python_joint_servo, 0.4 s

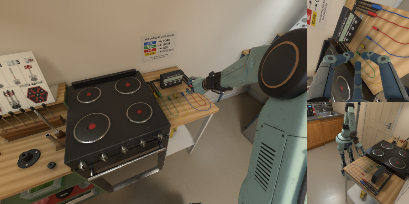R joints 15 24 106 88 24 70, 620 -71 164, 69 22 -69, -66 -21 -72, 21, tips 0 -20 146, 15 9 146, -15 9 146. Torso joints 278. Base. Camera 52 203 668, 68 -6 -73, -9 -100 0
arm.servo_j([0.268, 0.412, 1.851, 1.535, 0.427, 1.214])
arm.gripper.move(0.021)
arm.move_thumb(0.000, -0.020, 0.146)
arm.move_index(0.015, 0.009, 0.146)
arm.move_middle(-0.015, 0.009, 0.146)
torso.move(0.278)
base.move(0.000, 0.000, 0.000)

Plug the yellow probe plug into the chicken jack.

arm.servo_j([0.238, 0.497, 1.790, 1.609, 0.404, 1.154])
arm.gripper.move(0.028)
arm.move_thumb(0.000, -0.022, 0.147)
arm.move_index(0.019, 0.011, 0.147)
arm.move_middle(-0.019, 0.011, 0.147)
